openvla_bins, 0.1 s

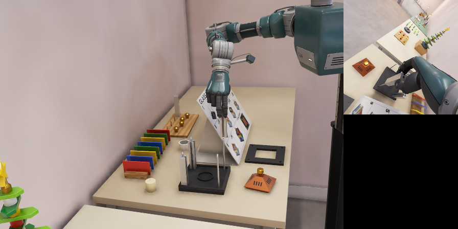R 180 -8 1265, 7 93 35, -26 36 -90, 18, tips 15 31 124, 24 63 125, 6 63 125, -10 43 56, -22 42 51. Base. Camera 714, -9 -93 -36

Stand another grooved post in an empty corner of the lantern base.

128 129 128 128 128 128 7 128 128 128 128 128 128 128 128 128 128 128 128 128 128 128 128 128 128
